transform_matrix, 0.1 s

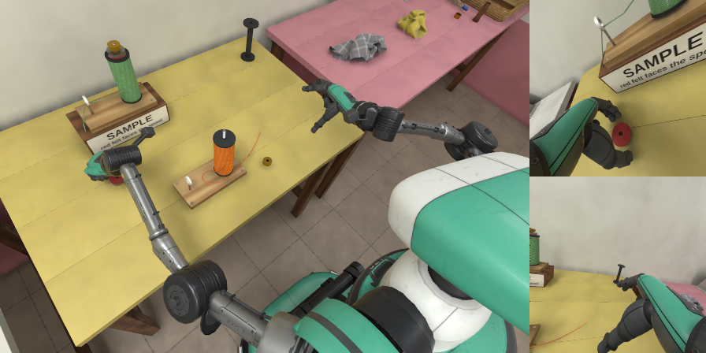R 551 -159 217, 51 27 -82, 84 -37 40, 96, tips 15 -12 123, 24 105 124, 6 106 126, -10 40 67, -22 39 61. L 754 354 17, 0 0 -100, -90 -44 0, 62, tips 15 -8 124, 24 -86 126, 6 -85 125, -10 -40 66, -22 -39 60. Base. Camera 214 343 777, 35 -40 -85, -59 -80 13
right matrix: 0.192 0.838 0.510 0.551 0.891 -0.367 0.268 -0.159 0.412 0.403 -0.817 0.217; gripper: 0.096; thumb: 0.015 -0.012 0.123; index: 0.024 0.105 0.124; middle: 0.006 0.106 0.126; ring: -0.010 0.040 0.067; little: -0.022 0.039 0.061
left matrix: 0.439 -0.899 -0.001 0.754 -0.899 -0.439 -0.005 0.354 0.004 0.003 -1.000 0.017; gripper: 0.062; thumb: 0.015 -0.008 0.124; index: 0.024 -0.086 0.126; middle: 0.006 -0.085 0.125; ring: -0.010 -0.040 0.066; little: -0.022 -0.039 0.060
base: 0.000 0.000 0.000

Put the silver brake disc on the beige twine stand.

right gripper: 0.081; thumb: 0.015 0.001 0.124; index: 0.024 0.093 0.125; middle: 0.006 0.095 0.125; little: -0.021 0.039 0.060
left matrix: 0.438 -0.899 0.000 0.754 -0.899 -0.438 -0.007 0.353 0.006 0.003 -1.000 0.017; gripper: 0.041; thumb: 0.015 -0.020 0.124; index: 0.024 -0.074 0.126; middle: 0.006 -0.073 0.125; little: -0.021 -0.039 0.060
